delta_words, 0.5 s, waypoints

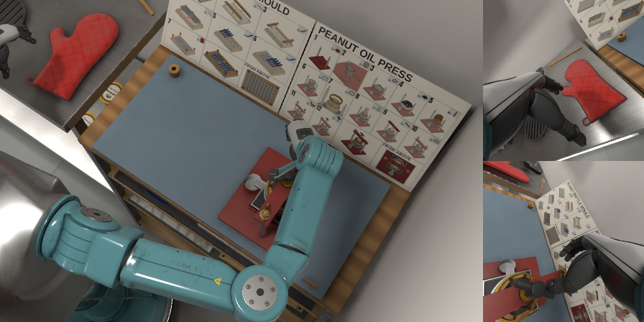R 115 1134 491, 0 100 0, -9 0 100, 56, tips 19 13 124, 24 84 125, 6 84 125. L -585 1195 787, 0 100 0, -42 0 -91, 96, tips 15 12 123, 21 -106 124, 4 -106 125. Base. Camera 1387, -1 92 38, 100 1 0

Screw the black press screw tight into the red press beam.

R left 20 down 2 near 46 ccw 1 open 4t494496500i500500500m500499500 L right 0t500500500m500500500 B500499500
